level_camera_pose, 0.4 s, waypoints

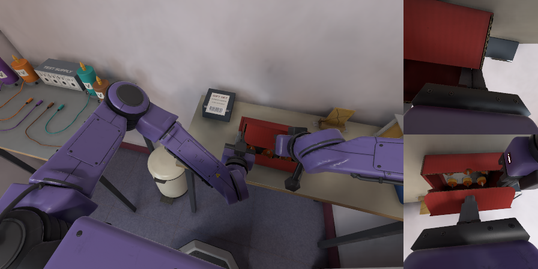R 235 460 307, 6 78 62, -100 1 9, 0. L 137 530 378, 26 21 94, -96 -2 27, 6. Base. Camera 618, 0 81 59, 100 0 0
R559615327506578562400501509000 L534633344526521594404498527006 B500500500

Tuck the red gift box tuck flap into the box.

L534633344526522594404498527000
